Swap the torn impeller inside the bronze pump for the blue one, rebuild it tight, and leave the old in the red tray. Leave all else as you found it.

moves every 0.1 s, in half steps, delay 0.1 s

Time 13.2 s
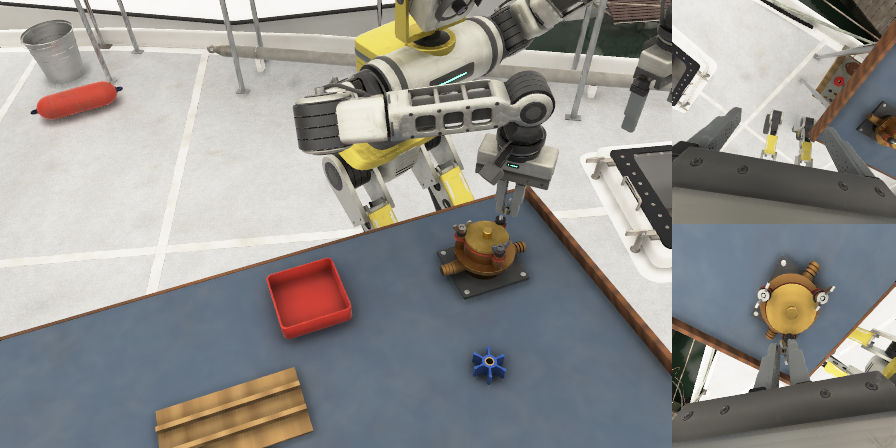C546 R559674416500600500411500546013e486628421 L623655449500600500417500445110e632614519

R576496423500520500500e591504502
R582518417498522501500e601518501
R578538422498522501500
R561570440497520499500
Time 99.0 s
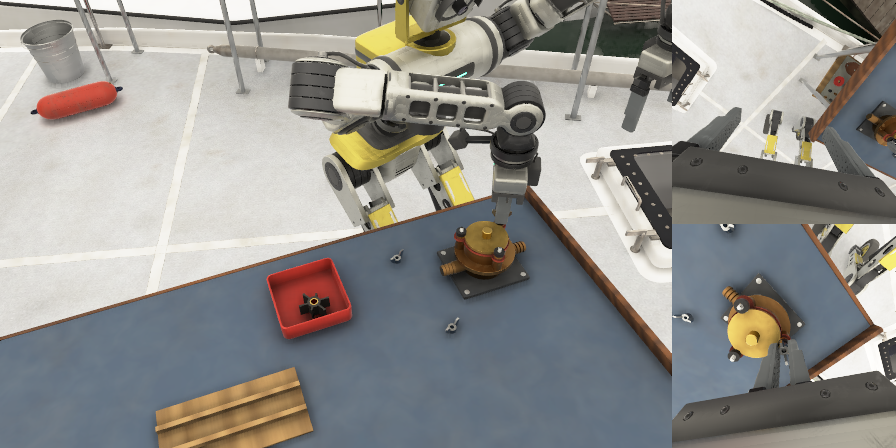C546 R556680418500600500525500597013e485618429 L623655449500600500417500445110e632614519

hold
R500500500
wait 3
R500500500500500500515
hold
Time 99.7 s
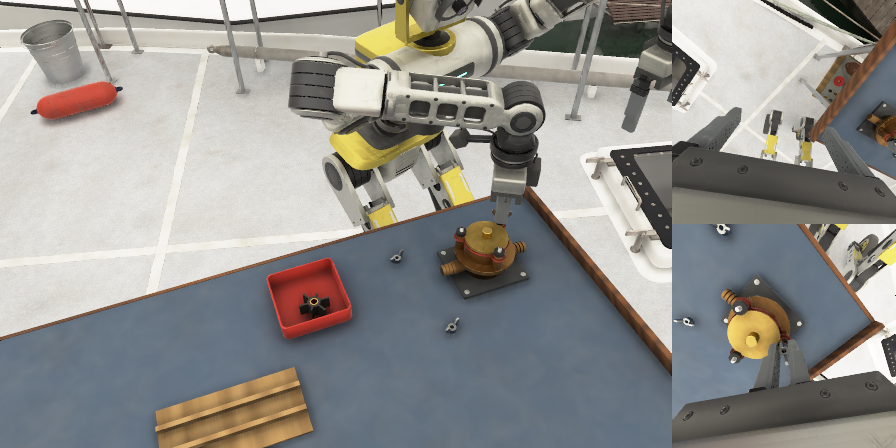C546 R556680418500600500527500596013e485618429 L623655449500600500417500445110e632614519

hold
hold
R500498500
R500478500
R498454501
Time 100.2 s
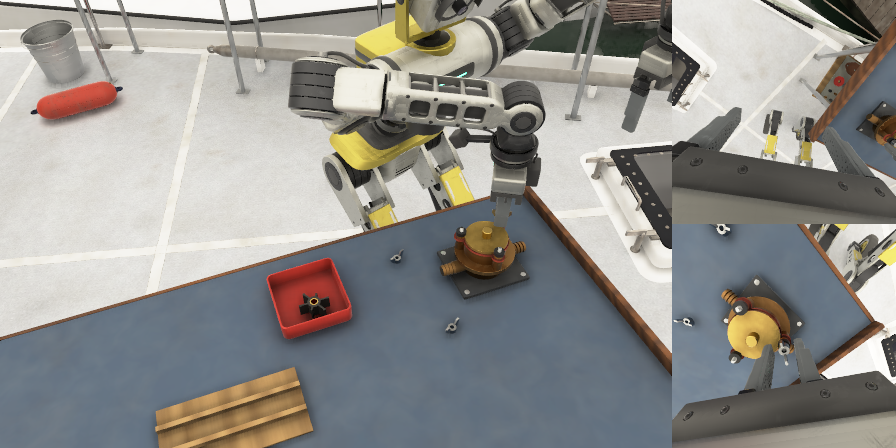C546 R556679418500600500527500596028e485618429 L623655449500600500417500445110e632614519

R501460508
R504484518501500502472
R507498523
R507500523
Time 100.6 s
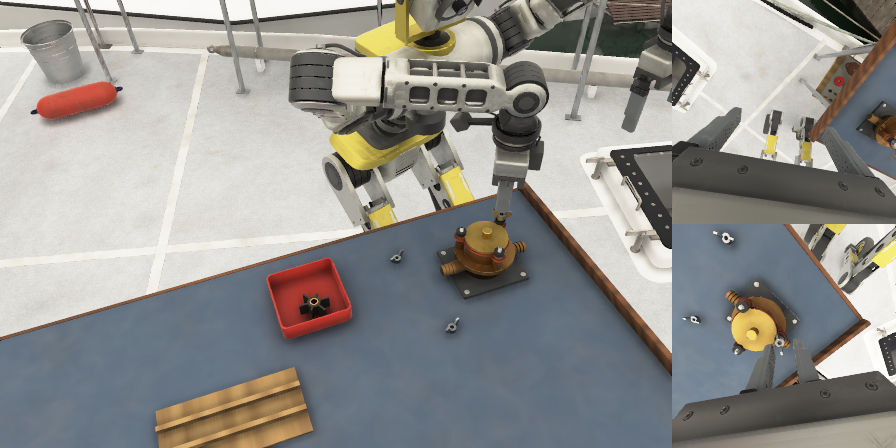C546 R557673420500600500527500596026e485616430 L623655449500600500417500445110e632614519

R503506516
R501512508
R500518500
R501522497
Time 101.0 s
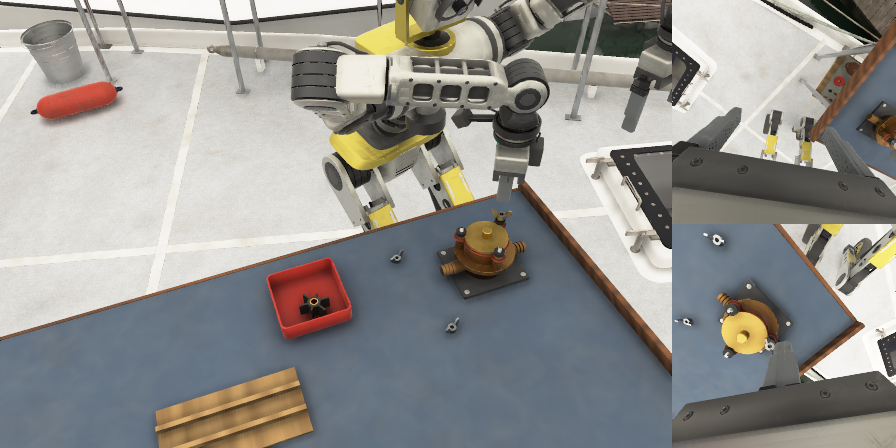C546 R558675424500600500527500596000e486615431 L623655449500600500417500445110e632614519

R510518491500496500500
R522508482500490500500
R522502470500486500500
R509500463500486500500
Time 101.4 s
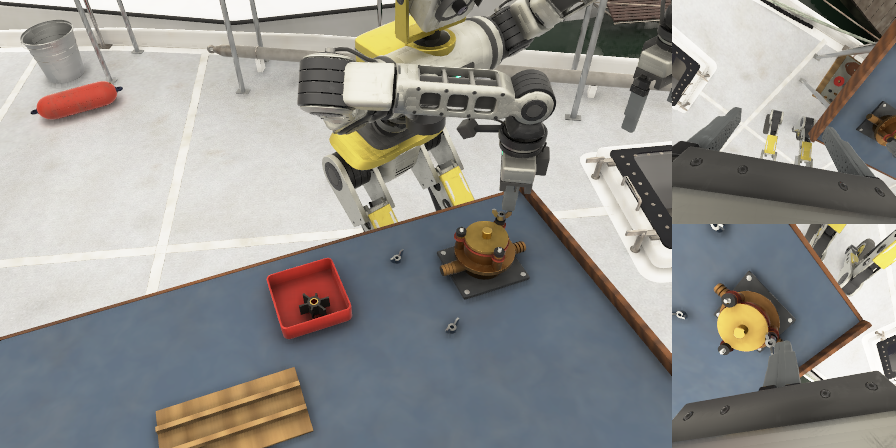C546 R560677421500600500522500598000e488617429 L623655449500600500417500445110e632614519

R492500463499486498500e494506496
R478500465499486498500
R467500481500488500500
R461500496498488501500
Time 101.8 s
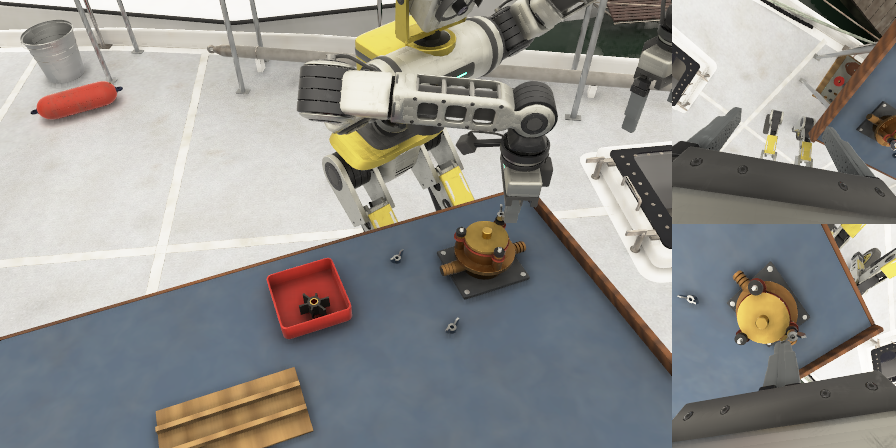C546 R558678414500600501512499599000e488619428 L623655449500600500417500445110e632614519

R462500512498486501500
R471500528500486500500
R488500535500486500500
R502500539501486502500
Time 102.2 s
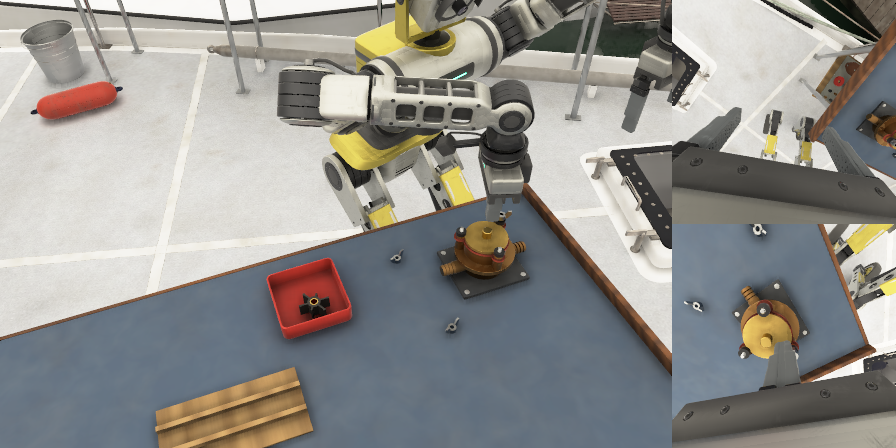C546 R552678417500600500502500600000e480620428 L623655449500600500417500445110e632614519

R518500536501486502500
R531500526500488500500
R537500509502488499500
R538500494502486499500
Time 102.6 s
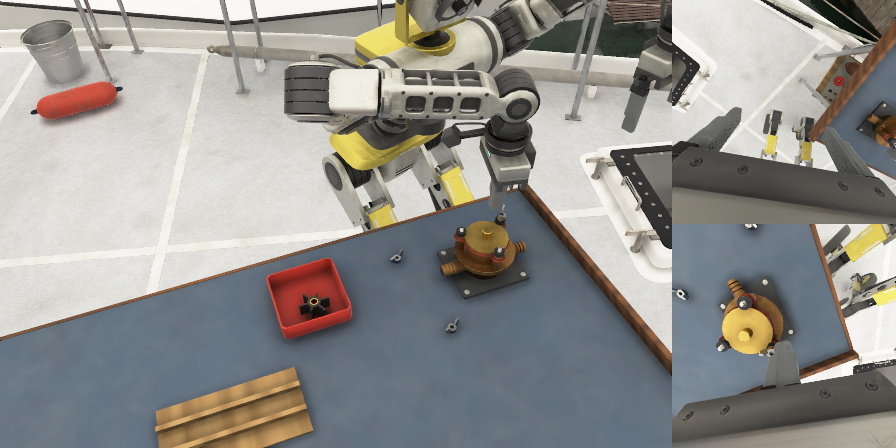C546 R556678423500600500493500600000e483619428 L623655449500600500417500445110e632614519

R532500477500486500500
R521500466500488500500
R504500461499488498500e504506494
R488502462499486498500
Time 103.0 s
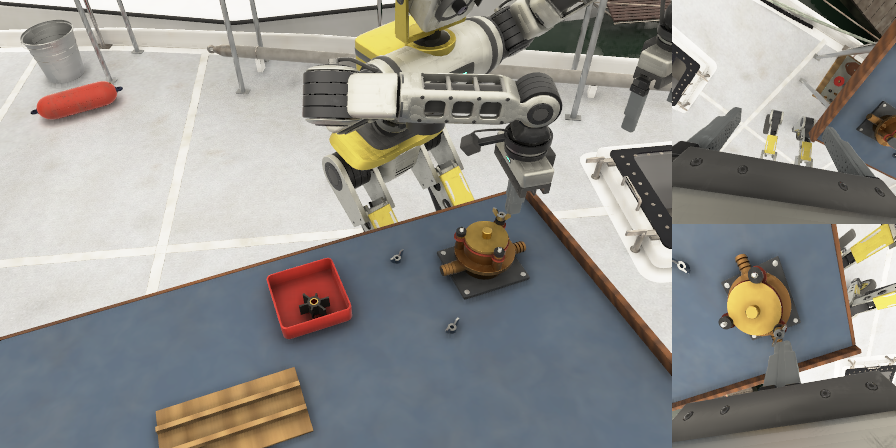C546 R561678418499600501483499599000e490620427 L623655449500600500417500445110e632614519

R472500473499486498500
R463500485500486500500
R460500498498488501500
R466500517500488500500
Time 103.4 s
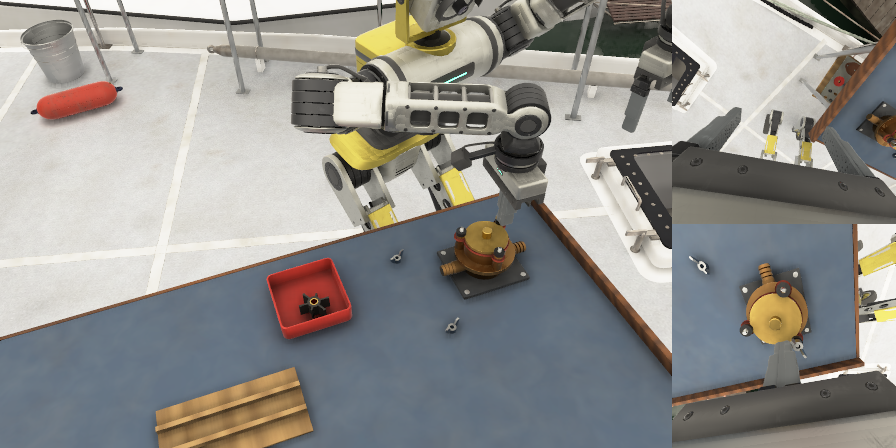C546 R555678413500600500473500596000e485622425 L623655449500600500417500445110e632614519

R478500530500486500500
R490500539501486502500
R507500540501486502500
R521500533500486500500
